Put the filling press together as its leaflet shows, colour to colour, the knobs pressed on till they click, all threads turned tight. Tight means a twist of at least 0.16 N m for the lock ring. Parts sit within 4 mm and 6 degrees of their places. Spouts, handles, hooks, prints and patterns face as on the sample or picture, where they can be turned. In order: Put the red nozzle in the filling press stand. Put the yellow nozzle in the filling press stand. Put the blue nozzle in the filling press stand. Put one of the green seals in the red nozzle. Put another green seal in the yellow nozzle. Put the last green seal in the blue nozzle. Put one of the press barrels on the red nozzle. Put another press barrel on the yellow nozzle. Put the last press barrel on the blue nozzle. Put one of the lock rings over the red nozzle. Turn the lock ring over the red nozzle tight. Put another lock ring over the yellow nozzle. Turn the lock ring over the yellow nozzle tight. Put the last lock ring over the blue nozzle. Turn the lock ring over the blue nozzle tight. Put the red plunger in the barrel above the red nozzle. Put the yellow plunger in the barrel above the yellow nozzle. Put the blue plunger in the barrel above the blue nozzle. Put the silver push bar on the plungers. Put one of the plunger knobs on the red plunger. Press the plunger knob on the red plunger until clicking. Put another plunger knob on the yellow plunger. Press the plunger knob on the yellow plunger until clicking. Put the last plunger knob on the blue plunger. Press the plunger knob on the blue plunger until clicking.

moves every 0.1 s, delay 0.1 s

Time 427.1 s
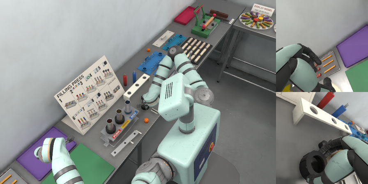C549 R514793481500600502483498599049t513510605i520572605m505572605e555704501 L413717349500600500594500465021t514484590i514438592m505463563e480690283

R502478500500495500500
R502466500500492500500
R502457500500490500500
R501450500500488500500
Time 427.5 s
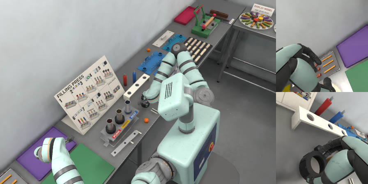C549 R514785481500600502476498597049t513510604i520572605m505572605e561698501 L413717349500600500594500465021t514484590i514438592m505463563e480690283

R500447499500487500500t500512499i500493500m500493499
R496447495500486500500m500494499
R491450490500485500500
R482457481500484500500i499494500
